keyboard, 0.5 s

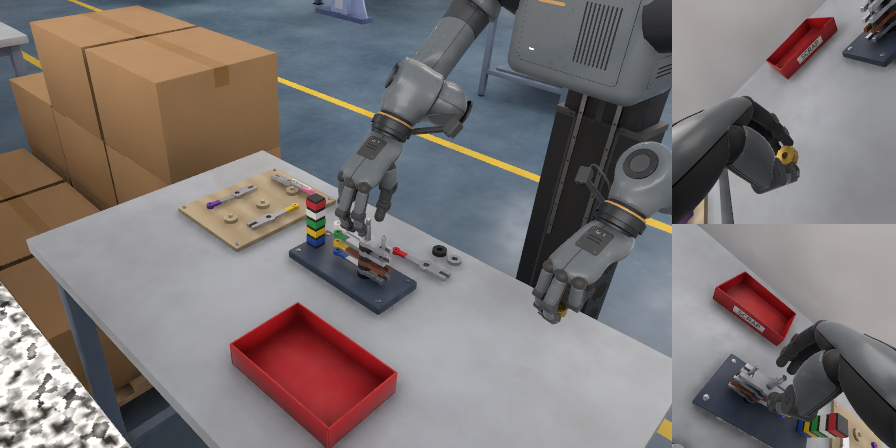R 63 493 771, 1 100 1, -70 1 -71, 35, tips 17 21 123, 26 72 124, 6 73 125, -13 40 66. L 333 544 628, -1 100 0, 82 1 57, 21, tips 17 -27 123, 25 -65 125, 6 -64 125, -14 -42 56. Base. Camera 619, 1 55 84, 100 -2 0

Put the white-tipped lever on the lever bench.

R> f29 L> x15 thumb -2 0 0
